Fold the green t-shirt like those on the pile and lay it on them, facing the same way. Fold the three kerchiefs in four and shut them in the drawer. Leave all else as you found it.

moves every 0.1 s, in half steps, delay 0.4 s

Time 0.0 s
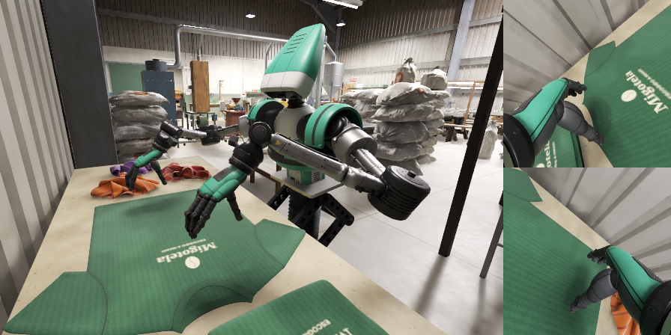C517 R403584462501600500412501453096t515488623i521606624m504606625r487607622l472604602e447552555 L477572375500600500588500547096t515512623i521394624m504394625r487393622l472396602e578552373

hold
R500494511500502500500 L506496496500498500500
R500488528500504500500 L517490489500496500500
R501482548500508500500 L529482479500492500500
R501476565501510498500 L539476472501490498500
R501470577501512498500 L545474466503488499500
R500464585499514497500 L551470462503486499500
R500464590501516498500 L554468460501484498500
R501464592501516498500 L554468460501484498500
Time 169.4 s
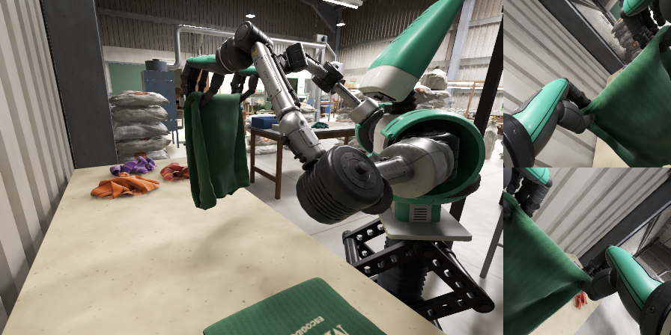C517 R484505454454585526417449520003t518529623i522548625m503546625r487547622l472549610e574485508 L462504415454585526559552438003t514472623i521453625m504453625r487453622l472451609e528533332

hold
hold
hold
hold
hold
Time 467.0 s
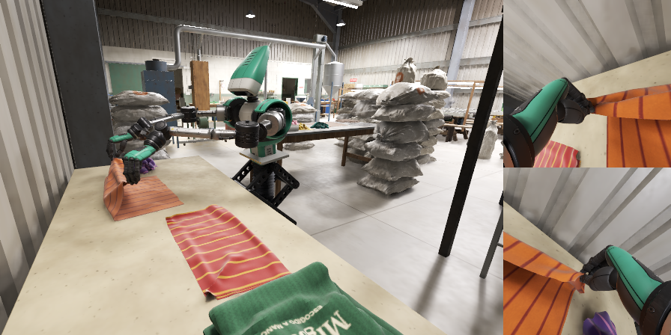C517 R334580539473594481424467445000t517542625i523554626m504547625r488547622l472549609e403534638 L389579462487597480552524582000t512451622i521457623m502448628r487453622l472451609e494539488

R531532520505500491500 L532530518506496496500e518504492
R531530520505500491500 L533530519508494497500
R531528520505500491500 L533528521508494497500
R531532520507500492500 L533530519508494497500
R533532521507500494500 L532530518508496497500
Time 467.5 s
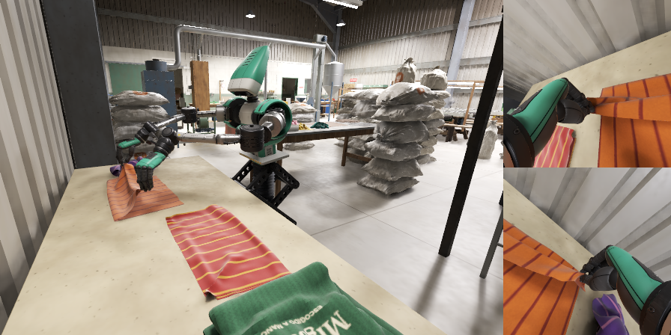C517 R344589545480597486421476443000t517542625i523554626m504547625r488547622l472549609e402535645 L399589469492599486548516586000t512451622i521457623m502448628r487453622l472451609e500543485

R533528521505500493500 L533528519506496496500
R533524521505500493500 L535526522506496496500
R535522522505500493500 L535524522506496496500
R536522522505500493500 L537522521505496498500
R535518522e501498520 L535520520503496497500
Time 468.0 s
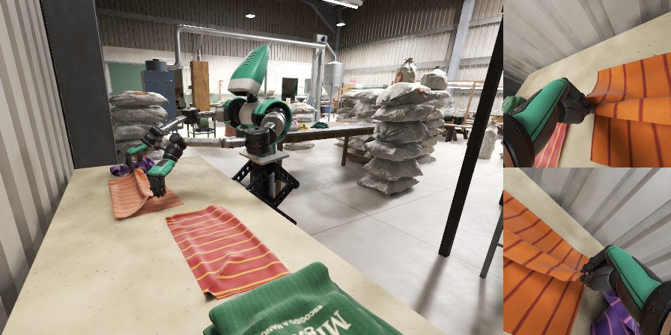C517 R353597550487599491420484442000t517542625i523554626m504547625r488547622l472549609e402538650 L408597474495600492545509589000t512451622i521457623m502448628r487453622l472451609e506546484

R531514520503500497500 L532516518503496497500
R523508517503500497500 L526512516
R519508512 L519508512
R511504506501500498500 L511504506e505494498
hold
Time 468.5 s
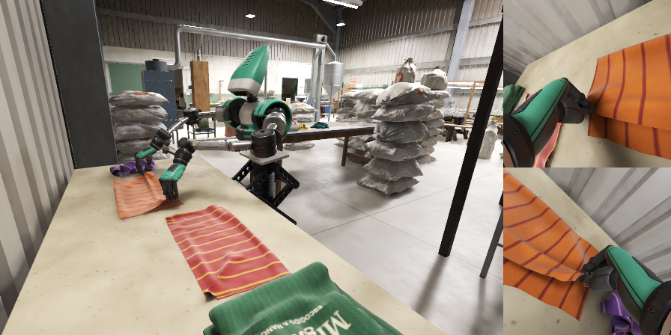C517 R362603556491599494419489442000t517543625i523554627m504547625r488547622l472549609e403538656 L417603480498600496541504591000t512451622i521457623m502448628r487453622l472451609e511547482

hold
L500500500503498499500
hold
L500498500500500500500
hold
